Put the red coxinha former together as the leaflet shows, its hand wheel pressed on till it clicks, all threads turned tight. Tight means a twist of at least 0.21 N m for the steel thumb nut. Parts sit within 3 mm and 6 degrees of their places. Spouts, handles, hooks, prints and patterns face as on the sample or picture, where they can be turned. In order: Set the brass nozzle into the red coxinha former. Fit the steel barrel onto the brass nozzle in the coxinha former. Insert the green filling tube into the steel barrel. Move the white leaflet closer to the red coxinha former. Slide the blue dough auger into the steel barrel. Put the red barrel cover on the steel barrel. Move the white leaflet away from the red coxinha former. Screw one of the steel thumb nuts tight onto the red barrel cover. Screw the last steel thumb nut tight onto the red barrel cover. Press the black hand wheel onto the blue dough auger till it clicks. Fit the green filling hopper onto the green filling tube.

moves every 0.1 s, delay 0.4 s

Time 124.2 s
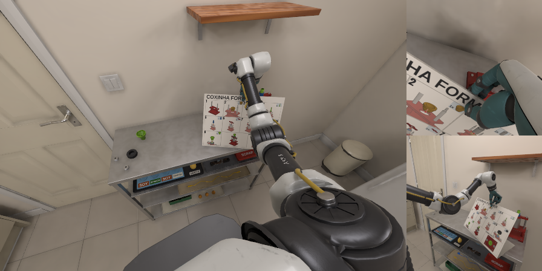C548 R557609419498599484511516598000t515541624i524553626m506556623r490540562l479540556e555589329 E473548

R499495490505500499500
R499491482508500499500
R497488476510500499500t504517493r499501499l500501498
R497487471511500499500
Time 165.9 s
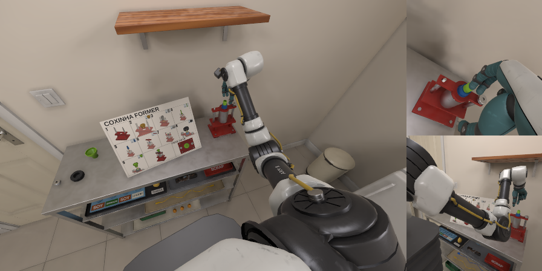C548 R531596401500600501478499598051t515514624i523579625m506579625r490541566l478539560e554602322 E473548

R499498498
hold
hold
B501501503
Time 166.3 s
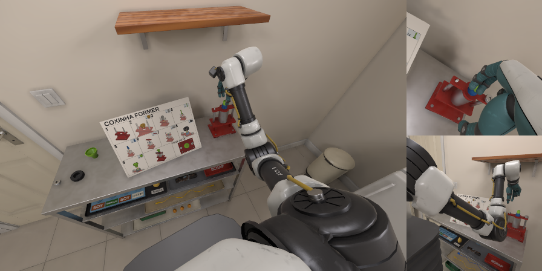C548 R527592394500600500475500597051t515514624i523579625m506579625r490541566l478539560e552602322 E473548

B502505510
B504510520
B506515531
B508520542
B509525551
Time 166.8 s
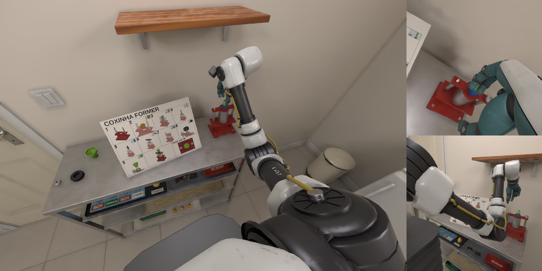C548 R527592394500600500475500597051t515514624i523579625m506579625r490541566l478539560e550602322 E473548

B510529560
B512533567
B513536574
B513538578
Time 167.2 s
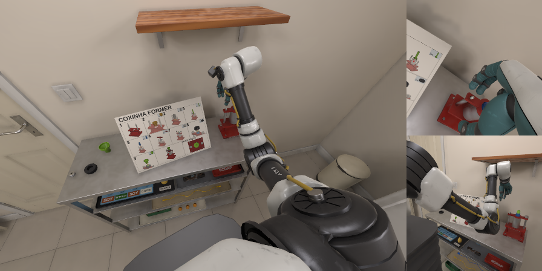C548 R526592394500600500475500597051t515514624i523579625m506579625r490541566l478539560e547603322 E473548

B513539582
B513540583
B514541583
B514540582
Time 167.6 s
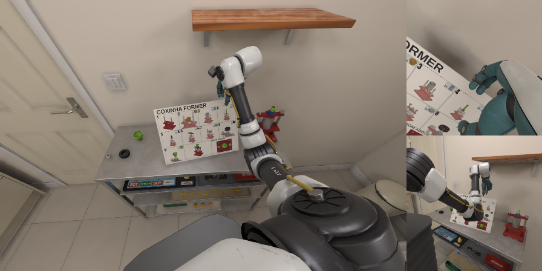C548 R526592394500600500475500597051t515514624i523579625m506579625r490541566l478539560e546602322 E473548

B513539580
B512536576
B512534571
B511530563
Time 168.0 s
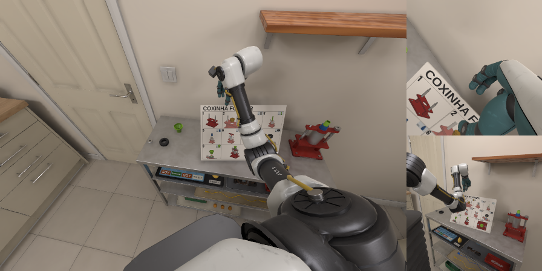C548 R527592394500600500475500597051t515514624i523579625m506579625r490541566l478539560e547602322 E473548

B510527555
B508523546
B506518536
B505512526
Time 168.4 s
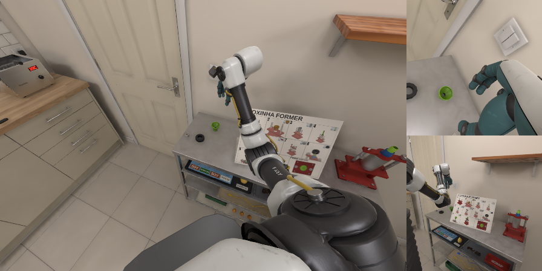C548 R527592394500600500475500597051t515514624i523579625m506579625r490541566l478539560e550602322 E473548

B503506515
hold
hold
hold
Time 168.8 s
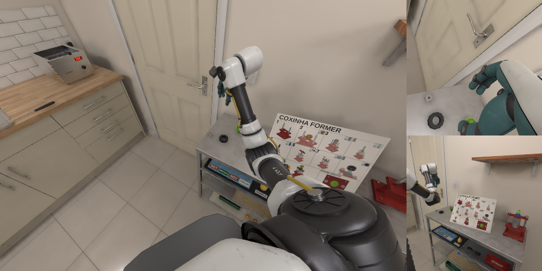C548 R528592394501600500475500597051t515514624i523579625m506579625r490541566l478539560e553602322 E473548

hold
hold
hold
hold
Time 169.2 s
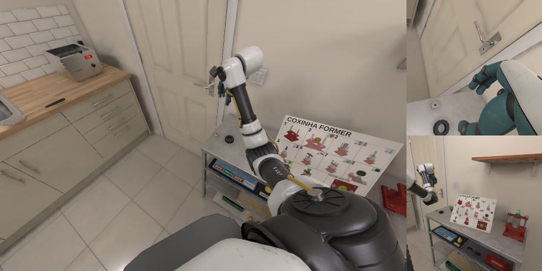C548 R528592394500600500475500597051t515514624i523579625m506579625r490541566l478539560e552602321 E473548

hold
hold
hold
hold
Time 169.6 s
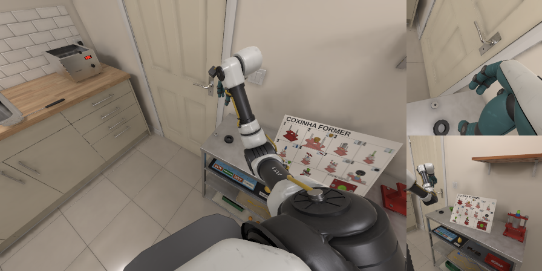C548 R527592394500600500475500597051t515514624i523579625m506579625r490541566l478539560e552602322 E473548

R498507502
R498518505
R498533509
R497542512
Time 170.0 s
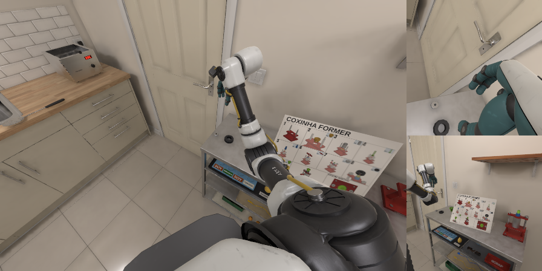C548 R527592394500600500475500597051t515514624i523579625m506579625r490541566l478539560e552602321 E473548

R496549514
R496552514500499500500
R497551514
R497552514501499500500
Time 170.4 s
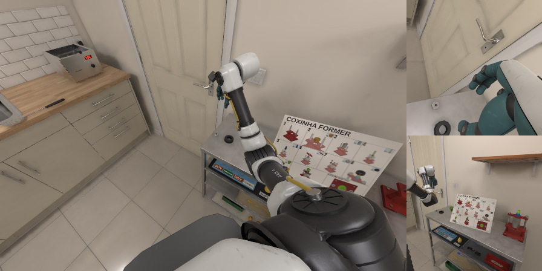C548 R527601397500600500475500597051t515514624i523579625m506579625r490541566l478539560e552606318 E473548

R496553514
R497552514
R497552512
R498551509
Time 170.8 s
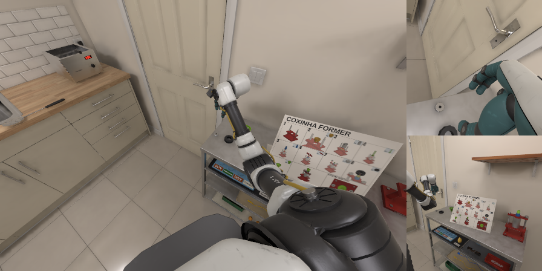C548 R525621403500600499474501597051t515514624i523579625m506579625r490541566l478539560e550612313 E473548

R498548505
R499542503501499500500
R499532501
R499523500
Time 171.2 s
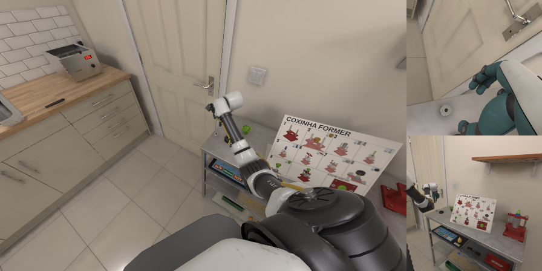C548 R524643409500600499473501596051t515514624i523579625m506579625r490541566l478539560e546614310 E473548

R499512499
hold
hold
hold
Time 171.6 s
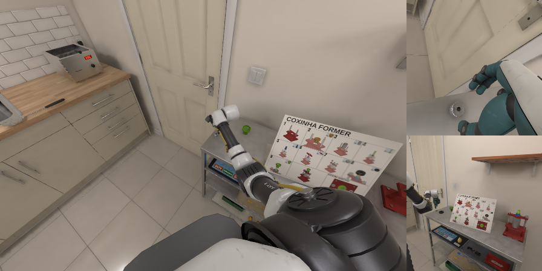C548 R524659411500600500473500596051t515514624i523579625m506579625r490541566l478539560e544615309 E473548

R500505499t500505500i500496500m500495500
R500512499
R500517498i500496500m500495500
R500514499t500504500i500496500m500495500
R500509499i500496500m500495500
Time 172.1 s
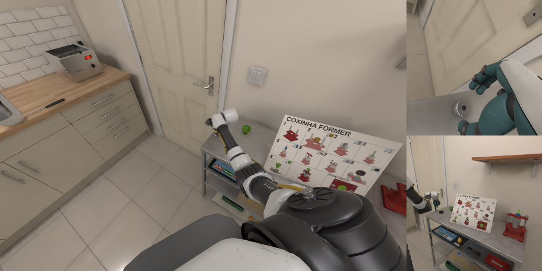C548 R524661411500600500473500596050t515514624i523579625m506579625r490541566l478539560e544616309 E473548

R500502499t500503500m500495500
Rt500504500i500496500m500495500
Rm500495500
Rt500504500i500497500m500495500
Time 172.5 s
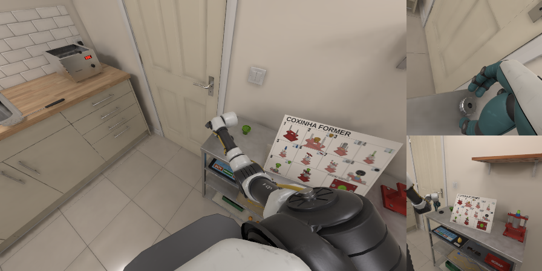C548 R524667411500600500473500596039t515520624i523574625m506572625r490541566l478539560e543616309 E473548

Rt500504500i500497500m500495500
Rt500504500i500497500m500495500
Rt500504500i500497500m501500500
Rt500499500i500497501m500501500
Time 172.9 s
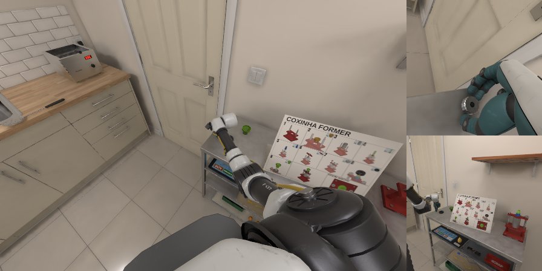C548 R524668411500600500473500596029t515524624i523569625m506566625r490541566l478539560e543616309 E473548

Ri500497501
Ri500496500
Ri500494500
Ri500493500
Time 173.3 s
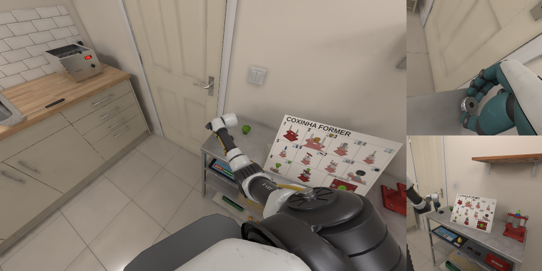C548 R524668411500600500473500596024t515526625i523566625m507565626r490541566l478539560e543616309 E473548

Rt501507499i500497499m500496499r500500499l500500499
Rt501513498i499497498m500494498r500500497l501500497
Rt501514497
Rt501513497i499493498m500495498r500500497l501501497
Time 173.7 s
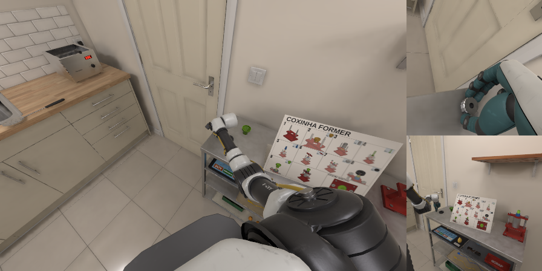C548 R524668411500600500473500596025t515524624i524561626m506565626r490541566l478539560e543616309 E473548

Rt501514496i499491497m500494497r500500497l501501497
Rt501515496i499490497m500493497r500500497
Rr500500497l500500498
Rr500500497l500500498
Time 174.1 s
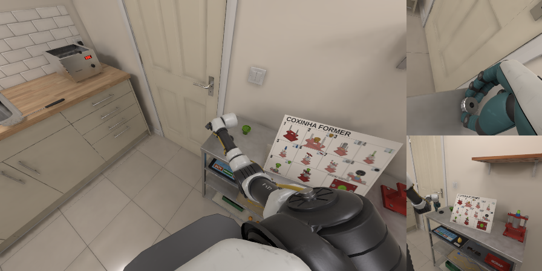C548 R524668411500600500473500596021t515527624i524563626m506563625r490540563l479539557e543616309 E473548

Rt502515496l500500498
R500496498r500501497l500501498
R500488498
R500476499500501500500
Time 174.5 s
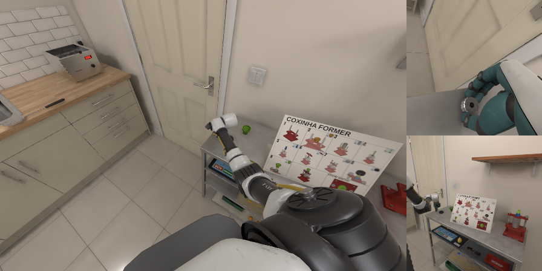C548 R524668411500600500473500596020t515527624i525561625m507562625r490540560l479540554e543616308 E473548

R500461500500502500500r499501499l500501499
R502450501500503500500
R504443502500504500500
R507440504500504500500t503515496r500501499
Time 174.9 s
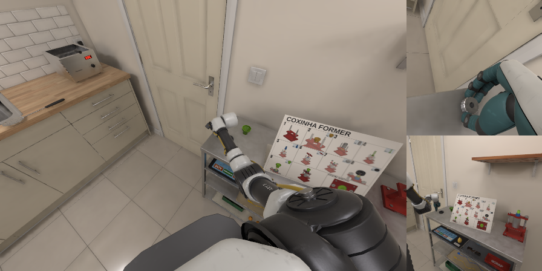C548 R524664411500600500473500596020t515527624i525561625m507562625r490541557l479541552e544616308 E473548

R508440505500504500500t503518495m499492497
R510441506500504500500t503520494i497489496r500501499
R511441506500504500500t503522493i497488496m499491496
R511441506499504500500
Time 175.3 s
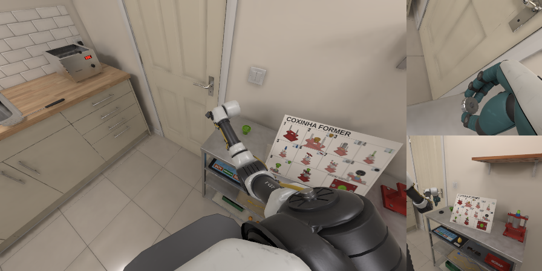C548 R526644412500600500478500597020t515527624i525561625m507562625r490542557l478542551e546613311 E473548

R511441506499504500500
R510442506500504500500t501515496i499491497m500494498
R510445506500504499500
R508452505500504499500
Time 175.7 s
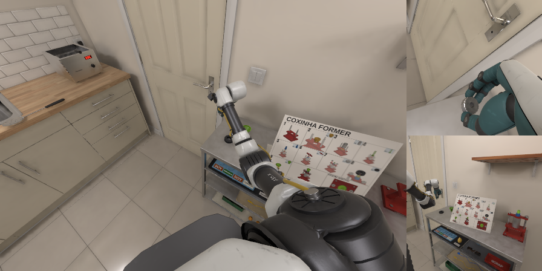C548 R530622415500600500483500599020t516527624i524562626m506562625r490543556l478542551e548606319 E473548

R507462504500503500500
R505472502500502500500
R503484500
hold
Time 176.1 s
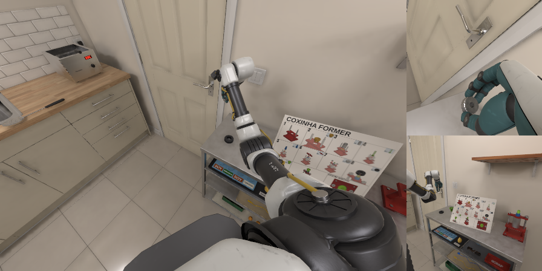C548 R534602417500600500488500599020t515527624i524562626m506562625r490543556l478542551e547596327 E473548

hold
hold
B500499498
B499497490
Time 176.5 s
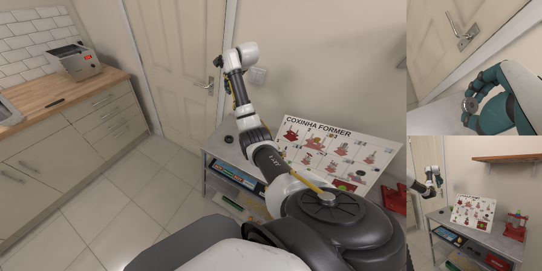C548 R536595418500600499490501600020t515527624i524562626m506562625r490543556l478542551e546592329 E473548

B498494479
B497490468
B496486458
B495484448
B494482439
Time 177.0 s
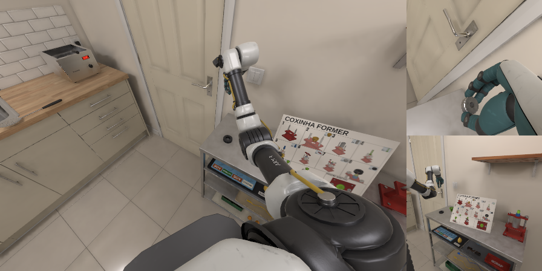C548 R536595418501600499490501599020t515527624i524562626m506562625r490543556l478542551e547592329 E473548

B493479431
B492477426
B491476421
B491475418
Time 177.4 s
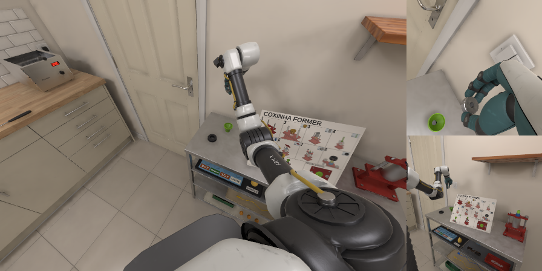C548 R536595418500600499490501600020t515527624i524562626m506562625r490543556l478542551e547592329 E473548

B490474416
B490474416
B491475417
B492476421
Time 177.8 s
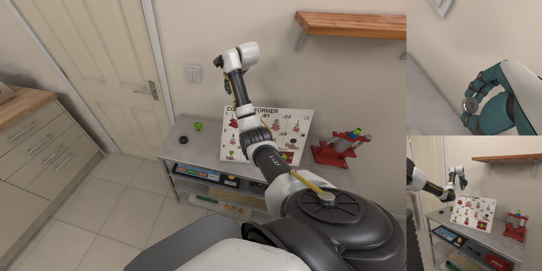C548 R536595418500600499490501599020t515527624i524562626m506562625r490543556l478542551e547592329 E473548

B492478427
B493479433
B494482440
B495484448
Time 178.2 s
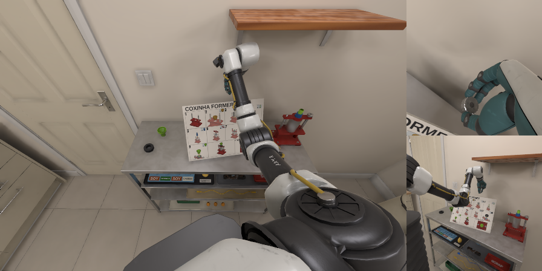C548 R536595418500600499490501599020t515527624i524562626m506562625r490543556l478542551e546592329 E473548

B495487458
B497490468
B498494480
B499497490
